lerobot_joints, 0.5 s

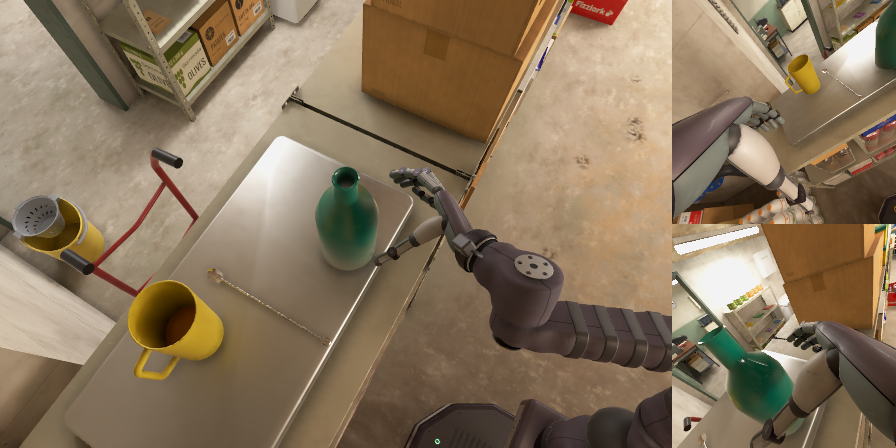R joints 10 -7 29 106 -77 47 143, 631 -256 1471, 83 25 -50, 29 -96 0, 114, tips 15 -37 130, 21 122 133, 4 122 133, -13 123 129, -29 120 112. L joints -28 14 28 39 -50 109 22, 456 194 1588, 0 0 -100, -100 0 0, 114, tips 15 24 137, 21 -109 141, 4 -109 140, -13 -110 136, -28 -111 118. Torso joints 587. Camera 522 43 2123, 24 -34 -91, -86 -51 -4
{"right_j1.pos": 10.3, "right_j2.pos": -6.5, "right_j3.pos": 29.4, "right_j4.pos": 106.1, "right_j5.pos": -76.9, "right_j6.pos": 47.5, "right_j7.pos": 143.2, "right_grip.pos": 100, "right_thumb_x.pos": 15.1, "right_thumb_y.pos": -36.6, "right_thumb_z.pos": 130.3, "right_index_x.pos": 21.0, "right_index_y.pos": 121.9, "right_index_z.pos": 133.4, "right_middle_x.pos": 3.9, "right_middle_y.pos": 122.0, "right_middle_z.pos": 133.0, "right_ring_x.pos": -12.6, "right_ring_y.pos": 122.8, "right_ring_z.pos": 128.6, "right_little_x.pos": -29.0, "right_little_y.pos": 120.0, "right_little_z.pos": 112.3, "left_j1.pos": -27.8, "left_j2.pos": 14.2, "left_j3.pos": 27.5, "left_j4.pos": 38.8, "left_j5.pos": -50.4, "left_j6.pos": 108.8, "left_j7.pos": 21.6, "left_grip.pos": 100, "left_thumb_x.pos": 15.1, "left_thumb_y.pos": 24.4, "left_thumb_z.pos": 137.4, "left_index_x.pos": 21.0, "left_index_y.pos": -109.2, "left_index_z.pos": 140.6, "left_middle_x.pos": 4.0, "left_middle_y.pos": -109.3, "left_middle_z.pos": 140.5, "left_ring_x.pos": -12.5, "left_ring_y.pos": -110.0, "left_ring_z.pos": 135.9, "left_little_x.pos": -28.1, "left_little_y.pos": -111.1, "left_little_z.pos": 118.1, "t1.pos": 587.0}

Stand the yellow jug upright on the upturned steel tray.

{"right_j1.pos": 7.2, "right_j2.pos": -5.5, "right_j3.pos": 41.4, "right_j4.pos": 102.9, "right_j5.pos": -73.5, "right_j6.pos": 59.2, "right_j7.pos": 142.3, "right_grip.pos": 100, "right_thumb_x.pos": 14.9, "right_thumb_y.pos": -36.7, "right_thumb_z.pos": 130.3, "right_index_x.pos": 20.9, "right_index_y.pos": 122.0, "right_index_z.pos": 133.3, "right_middle_x.pos": 3.5, "right_middle_y.pos": 121.3, "right_middle_z.pos": 133.4, "right_ring_x.pos": -12.5, "right_ring_y.pos": 122.8, "right_ring_z.pos": 128.5, "right_little_x.pos": -29.0, "right_little_y.pos": 122.3, "right_little_z.pos": 110.3, "left_j1.pos": -27.6, "left_j2.pos": 14.1, "left_j3.pos": 27.5, "left_j4.pos": 39.1, "left_j5.pos": -50.2, "left_j6.pos": 108.6, "left_j7.pos": 21.6, "left_grip.pos": 100, "left_thumb_x.pos": 15.1, "left_thumb_y.pos": 24.4, "left_thumb_z.pos": 137.4, "left_index_x.pos": 21.0, "left_index_y.pos": -109.2, "left_index_z.pos": 140.6, "left_middle_x.pos": 4.0, "left_middle_y.pos": -109.3, "left_middle_z.pos": 140.5, "left_ring_x.pos": -12.5, "left_ring_y.pos": -110.0, "left_ring_z.pos": 135.9, "left_little_x.pos": -28.1, "left_little_y.pos": -111.1, "left_little_z.pos": 118.1, "t1.pos": 587.5}
